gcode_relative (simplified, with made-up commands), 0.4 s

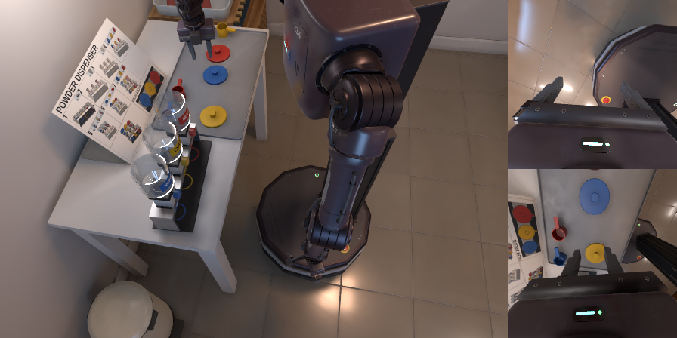R 331 -377 959, 0 1 -100, -98 18 0, 44. L 116 273 472, 0 0 -100, 0 -100 0, 110. Base. Camera 329 588 1807, -7 -50 -87, -97 23 -6

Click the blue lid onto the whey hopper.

T1 G91 G1 X-20.2 Y-58.7 Z-67.1 A-0.3 B0.4 C-0.4 S44.1
